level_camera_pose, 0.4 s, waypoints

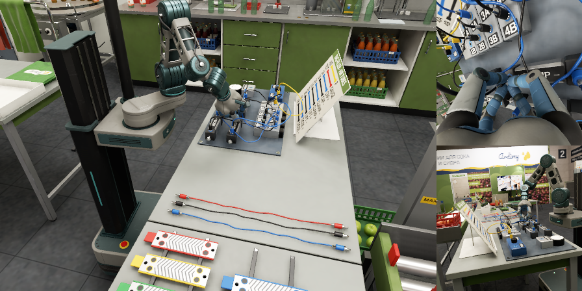R 71 658 1134, 33 82 47, -91 41 -7, 7, tips 0 -17 156, 9 0 153, 0 9 152, -17 0 156. Base. Camera 1584, 0 59 81, 100 1 0
R518664534533582547409541493007t500500500i500500500m500500500r500500500 B500500500

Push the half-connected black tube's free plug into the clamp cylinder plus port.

R518664534520593530404526486000t500502499i504500501m500504501r505500498
